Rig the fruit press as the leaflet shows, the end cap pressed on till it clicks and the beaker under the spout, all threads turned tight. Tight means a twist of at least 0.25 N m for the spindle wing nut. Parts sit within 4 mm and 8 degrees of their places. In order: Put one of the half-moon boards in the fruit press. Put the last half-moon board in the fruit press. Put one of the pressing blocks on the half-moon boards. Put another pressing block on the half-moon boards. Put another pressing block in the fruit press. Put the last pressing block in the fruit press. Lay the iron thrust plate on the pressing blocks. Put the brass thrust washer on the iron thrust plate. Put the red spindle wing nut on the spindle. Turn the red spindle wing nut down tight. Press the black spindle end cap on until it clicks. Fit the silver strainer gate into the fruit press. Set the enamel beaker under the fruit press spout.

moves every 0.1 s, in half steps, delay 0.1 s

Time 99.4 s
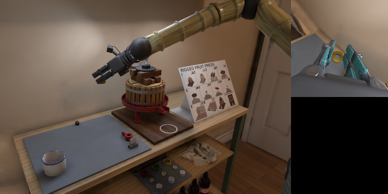C522 R453562479424558530537501593035e607486481

R581444549
R581444549500504497500
R582444551499506499500
R582446548500506500500
R584448549501506499500
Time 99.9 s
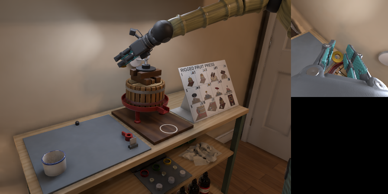C522 R475547492426558533541501591035e633480483

R585450551500506497500
R582456551499504499500
R578462546500504500500
R561480538
R541496524
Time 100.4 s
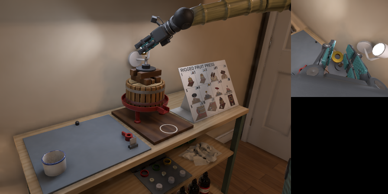C522 R496536505427558536544501590035e656482484

R518502513
hold
hold
hold
hold
